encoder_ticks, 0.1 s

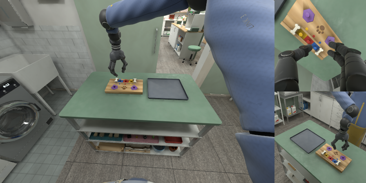R joints 120 -2 -116 79 -69 35 36, 803 186 165, 0 2 -100, -70 72 1, 50, tips 0 -37 177, 15 35 178, -15 36 178. Torso joints 594. Base. Camera 140 4 557, 74 4 -67, 6 -100 0
3417,2027,733,2943,1264,2445,2459,50,0,-37,177,15,35,178,-15,36,178,594,0,0,2048

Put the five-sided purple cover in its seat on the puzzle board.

3427,2037,718,2928,1253,2460,2425,49,0,-36,177,15,35,178,-15,36,178,594,0,0,2048
